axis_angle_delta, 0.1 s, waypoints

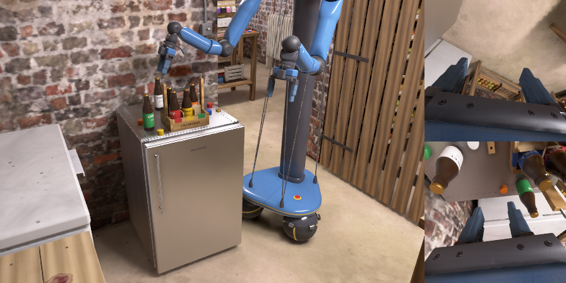R 595 -466 1113, 36 -14 -92, 35 94 0, 44. L 558 215 1094, 27 0 -96, 0 100 0, 94. Base. Camera 1939 913 1626, -71 -55 -44, -61 79 -1

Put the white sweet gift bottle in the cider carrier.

right position: -4.7 -8.7 -2.0; rotation: 0.59 0.72 0.36 0.3
left position: 0.0 0.0 0.1; rotation: -0.81 0.57 0.13 0.3
base: -0.1 0.0 0.0
